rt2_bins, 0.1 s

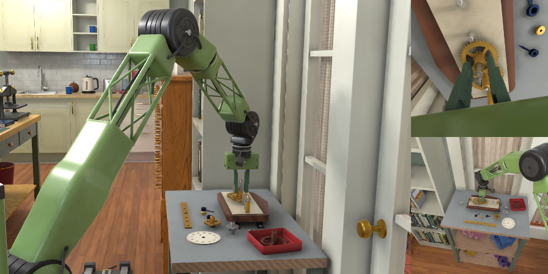R 864 92 74, 0 0 -100, -76 64 0, 25. Base. Camera -353 -889 526, 72 68 -16, 69 -72 1

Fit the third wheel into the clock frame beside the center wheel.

0 128 128 136 128 128 128 194 128 128 128
